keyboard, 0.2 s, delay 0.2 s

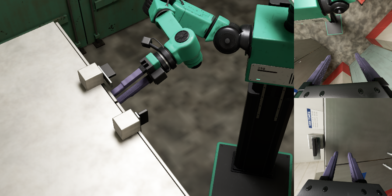R -121 973 783, -80 31 -51, 26 95 17, 32. L 551 946 786, 0 100 0, 97 0 -22, 80. Camera 2369, -4 78 62, 100 5 0

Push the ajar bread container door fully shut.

R> d9 r24 w20 k2 j4
